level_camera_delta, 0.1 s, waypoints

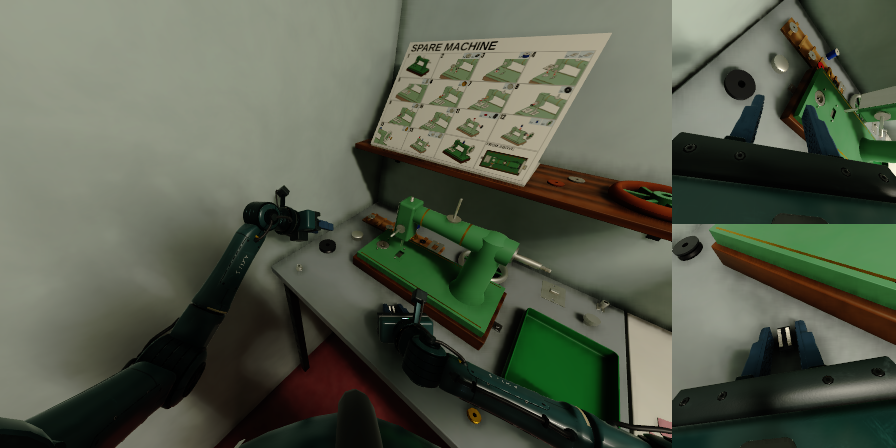R 150 528 342, 0 56 83, 100 0 0, 28. L -41 399 522, 58 59 56, 82 -46 -36, 47. Base. Head 4 36. Camera 1345, 0 59 81, 100 0 0

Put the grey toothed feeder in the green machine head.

R500499499501499500479 L499501500 B500500500
